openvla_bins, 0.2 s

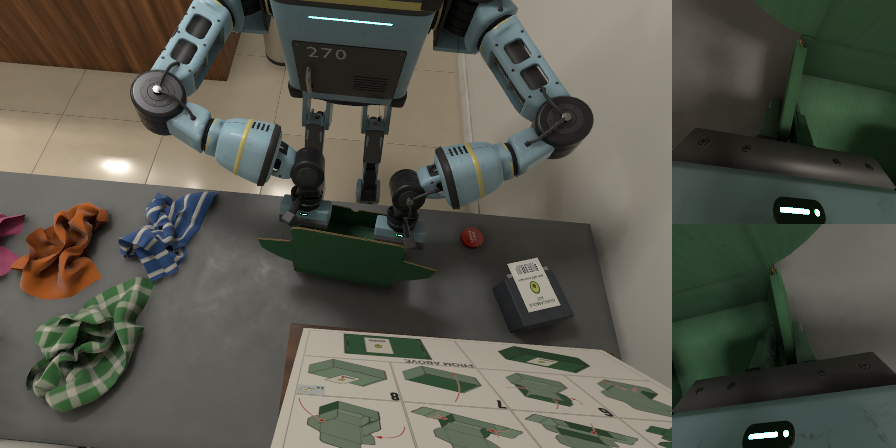R -78 48 929, -10 79 61, -98 -17 6, 24. L 142 95 929, -3 79 61, -98 -15 14, 15. Base. Camera 896, 3 -44 -90

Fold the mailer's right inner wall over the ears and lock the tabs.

128 130 133 127 127 127 33 128 128 128 128 128 128 31 128 128 128
